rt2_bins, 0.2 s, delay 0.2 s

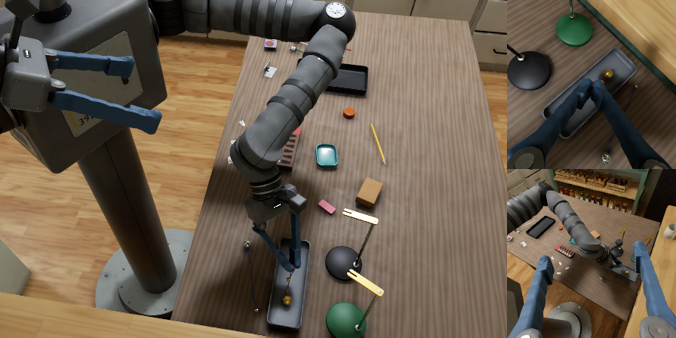R 344 -61 482, 39 76 -52, 91 -41 9, 124. L 558 53 65, 57 -22 -79, -35 -94 1, 0. Camera 761 -295 885, -41 46 -79, 76 65 0

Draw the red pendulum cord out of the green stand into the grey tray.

0 128 128 128 128 128 128 0 126 131 122 128 128 128 255
